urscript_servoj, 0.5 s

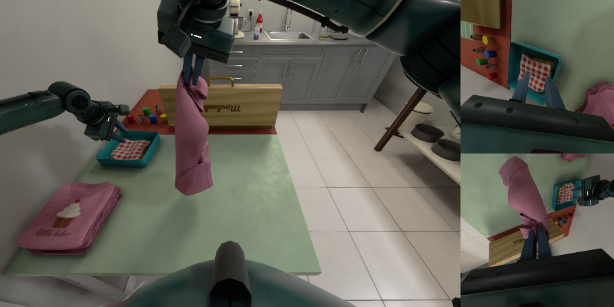R joints 110 10 -77 85 -92 85 78, 487 79 1212, 41 29 -86, -7 95 29, 6. L joints 91 58 -98 81 81 -57 -67, 611 377 969, 47 -2 -88, -88 6 -47, 30. Torso joints 414. Base. Head 0 43. Camera 112 0 1347, 73 0 -68, 0 -100 0
servoj([1.9217, 0.1662, -1.3500, 1.4888, -1.5984, 1.4792, 1.3698]) # right
rq_move(242) # right
servoj([1.5903, 1.0068, -1.7129, 1.4136, 1.4081, -0.9962, -1.1660]) # left
rq_move(186) # left
set_torso([0.414])
set_base([0.000, 0.000, 0.0000])
set_head([-0.0013, 0.7517])

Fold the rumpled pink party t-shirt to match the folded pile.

servoj([1.8974, 0.1835, -1.3615, 1.5197, -1.6098, 1.4643, 1.3813]) # right
rq_move(244) # right
servoj([1.5955, 1.0114, -1.7071, 1.4554, 1.3927, -1.0175, -1.0383]) # left
